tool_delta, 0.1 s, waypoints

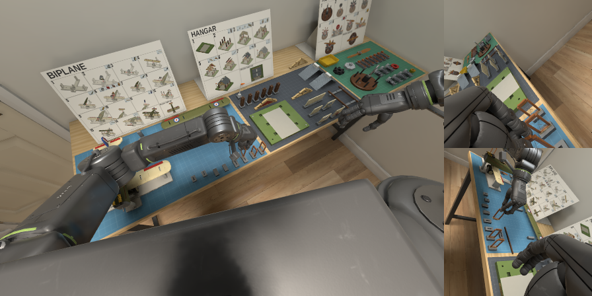R 383 379 275, 0 100 0, -95 0 30, 50, tips 13 8 104, 20 70 105, 5 70 105, -8 34 55, -18 33 50. L 81 502 274, 0 100 0, -88 0 -47, 0, tips 12 -32 105, 20 -42 106, 5 -46 105, -9 -35 47, -18 -35 43. Base. Head -12 62. Camera 1424, 0 88 47, 100 0 0

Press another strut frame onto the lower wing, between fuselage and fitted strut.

R500500500500499500501t500500500i500500500m501500500r500500499l500500500 L494527481500500500500t503487495i500504498m500505498r500500500l501501501 B500500500
